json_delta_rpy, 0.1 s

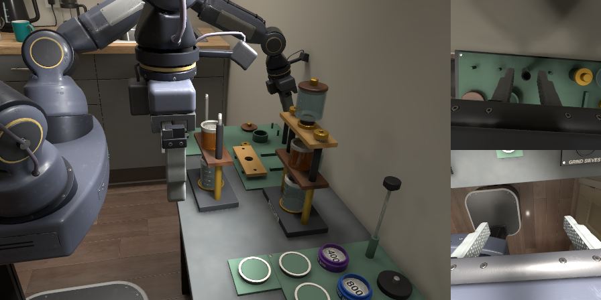R 303 -321 272, 0 0 -100, 0 -100 0, 110. L 708 218 115, 34 -1 -94, -2 -100 0, 34. Base. Camera 276 -710 503, 22 86 -47, 97 -22 4

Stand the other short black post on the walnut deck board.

{"left": {"position": {"x": 0.0, "y": -0.2, "z": -3.9}}}
